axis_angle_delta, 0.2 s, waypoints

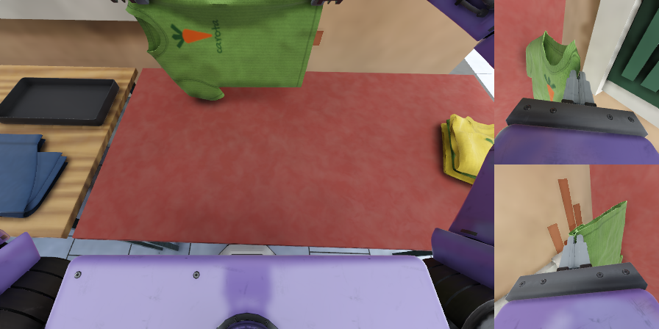R 690 -169 354, 68 -1 -74, -74 1 -68, 4. L 697 255 353, 68 -1 -73, 73 -1 68, 4. Base. Head 0 62. Camera 115 0 588, 47 0 -88, 0 -100 0

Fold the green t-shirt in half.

right position: -2.7 0.0 -2.1; rotation: -0.01 1.00 0.02 2.5
left position: -2.6 0.0 -2.0; rotation: 0.00 1.00 -0.01 2.5
base: 0.0 0.0 0.0
head: -0.1 0.0
